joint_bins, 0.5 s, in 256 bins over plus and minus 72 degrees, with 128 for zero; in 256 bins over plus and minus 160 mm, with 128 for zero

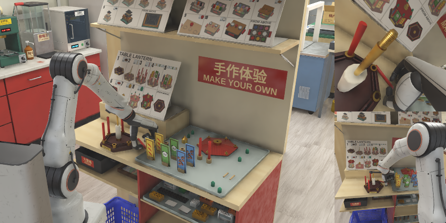R joints 5 17 116 -65 36 66, 619 -132 0, -10 -12 -99, 79 -61 -1, 10, tips 24 44 154, 25 88 156, 9 62 105, -14 57 94, -30 55 85. Torso joints 453. Base. Camera -814 -572 831, 90 21 -39, 22 -97 0

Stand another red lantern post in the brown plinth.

128 128 128 128 128 128 1 128 133 129 128 123 128 128 128 128 128 128 128 128 128 128 128 128 128 128
